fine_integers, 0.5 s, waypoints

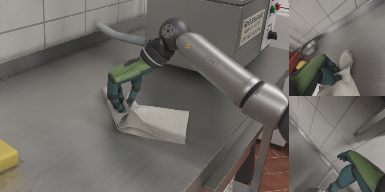R 662 -40 1239, 0 0 -100, 100 2 0, 96, tips 15 -12 123, 21 106 124, 4 106 125, -13 107 122, -28 104 102. L 560 300 877, 2 0 -100, -97 -23 -2, 0, tips 15 -35 126, 22 -51 126, 4 -50 126, -12 -49 121, -28 -51 109. Camera 288 1147 1313, 23 -88 -42, -96 -28 7
66212,-3980,123888,21987,22440,3,9600,1493,-1203,12306,2112,10564,12424,394,10632,12532,-1255,10668,12163,-2815,10435,10223,56001,29970,87741,-24468,19431,-218,14,1467,-3539,12584,2170,-5123,12589,350,-4983,12563,-1247,-4940,12140,-2777,-5118,10906

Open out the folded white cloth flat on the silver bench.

66260,-3969,123863,21988,22441,-2,9600,1492,-1200,12307,2112,10562,12425,393,10631,12533,-1256,10666,12164,-2815,10434,10224,56736,30098,87515,-24479,19438,-198,1571,1548,-3108,12316,2070,-6613,12317,421,-6594,12426,-1250,-6321,12139,-2785,-6375,10932
